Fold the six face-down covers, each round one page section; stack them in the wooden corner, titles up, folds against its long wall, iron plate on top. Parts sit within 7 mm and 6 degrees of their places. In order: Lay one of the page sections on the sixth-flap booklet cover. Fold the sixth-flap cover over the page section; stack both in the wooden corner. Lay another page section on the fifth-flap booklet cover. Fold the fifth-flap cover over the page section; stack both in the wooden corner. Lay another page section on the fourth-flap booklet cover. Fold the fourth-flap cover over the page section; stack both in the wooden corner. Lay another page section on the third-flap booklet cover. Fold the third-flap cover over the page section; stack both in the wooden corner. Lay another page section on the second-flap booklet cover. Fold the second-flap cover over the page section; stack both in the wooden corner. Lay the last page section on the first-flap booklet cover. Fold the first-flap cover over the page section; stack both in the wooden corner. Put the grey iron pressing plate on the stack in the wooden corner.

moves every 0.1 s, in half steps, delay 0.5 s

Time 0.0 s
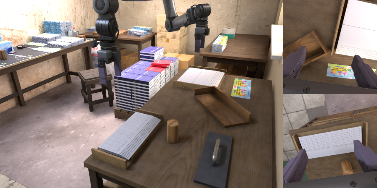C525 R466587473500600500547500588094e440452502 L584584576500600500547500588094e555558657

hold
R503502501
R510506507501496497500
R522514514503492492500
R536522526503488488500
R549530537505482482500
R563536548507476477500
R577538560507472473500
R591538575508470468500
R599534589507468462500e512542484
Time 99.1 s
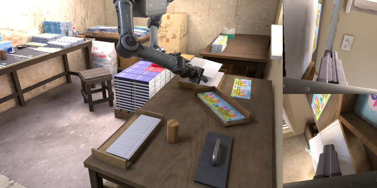C525 R597629574566545559466589470000e483564525 L586621641588508453507400496002e525565730

R459484527489500514500 L501560497508500512500
R451500537488500516500 L502564499508500512500
R452514545486500517500 L503562501508502512500
R463530554482500519500 L502552499508500512500
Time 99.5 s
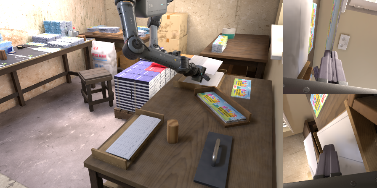C525 R603630587566547559466588469000e489568530 L586620641588506453506400497002e525565730

R477544556481500522500 L502534499506498508500
R506546543481500522500 L500518500
R531544525484502518500
R528542509490500511500
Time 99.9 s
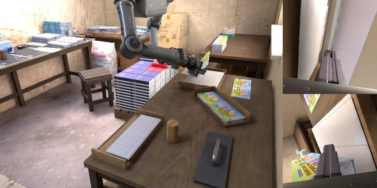C525 R595627593561559554457581461000e486566528 L586632641587514453513401494002e524568726

R510542502
R492540497
R485536500
R484536498
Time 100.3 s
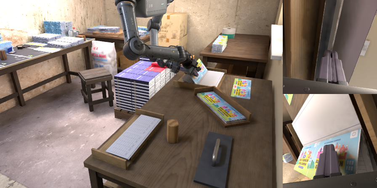C525 R591635604550574545445567451000e492570534 L586640641586522454519402490002e525570724

hold
R482532499496500506500
hold
hold
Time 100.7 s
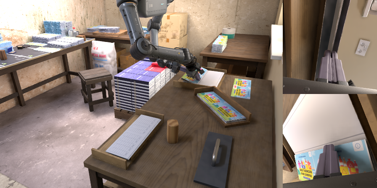C525 R595643605547578542442563448000e498571538 L587640641586522455519402490002e525570723

hold
hold
hold
hold
hold
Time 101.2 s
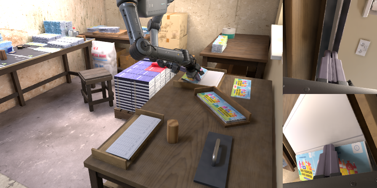C525 R595643605548576543443565450000e497571538 L587640641586522455519402490002e524570723

hold
R483528501
R489512500
R497494499
R498480501
R498472501
R500480500
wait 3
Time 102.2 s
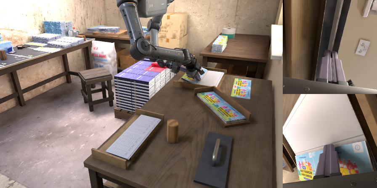C525 R595643605547578542441563449000e498571538 L587640641586522454519402490002e525570724

hold
R496484495500500500522
R488466488 L500498500
R478450479501502497500 L500482500
R465444472504504494500 L502464499
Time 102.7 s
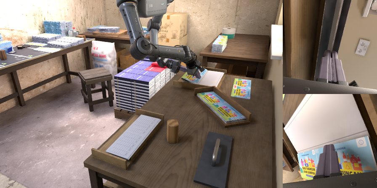C525 R594639605546578541441562448000e498570537 L587640641586522454519402490002e525570724

R450454466511508484500 L510444502500496500500
R435472459519514474500 L525434502500492500500
R426486452523520468500 L558452502499482503500
R424494448522526466500 L592474505500472504500
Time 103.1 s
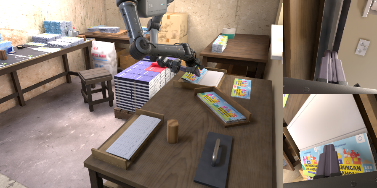C525 R593634603547578541441562448003e497569535 L587639641586522454519402490002e525570724

R427496445517534470500 L611486503500468504500
R426500443512542477500 L610494505501472506500e526536455
R429504449509546485500 L607498509502476510500
R432504452506548493500 L608500511502480510500
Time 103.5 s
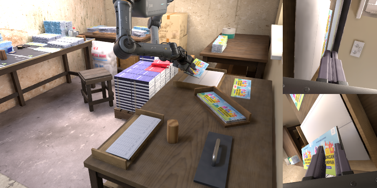C525 R581624595561566544447575460022e478566527 L591628641588523458521403490002e525566729

R437506452504550498500 L606502507501482508500
R439508453501550502500 L605502505501480508500
R440508455500550504500e461502540 L605500505502474504500
R441506456501552506500e467508543 L606496501500470500500
